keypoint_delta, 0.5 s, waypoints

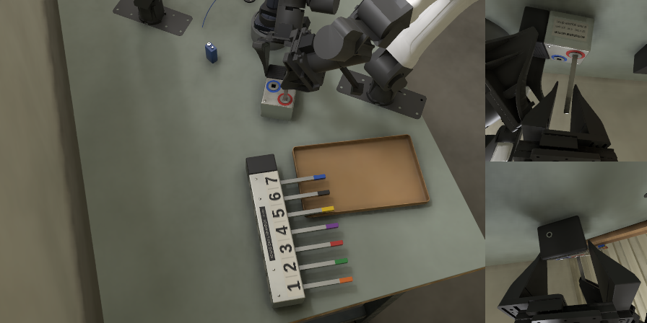R 87 938 696, -13 70 -71, 97 -6 -24, 75. L 88 869 628, -78 59 21, -26 0 -96, 28. Camera 985, -1 89 45, 100 1 0

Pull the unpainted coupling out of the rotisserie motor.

R505510500489492501490505503 L497500500497497497496498497
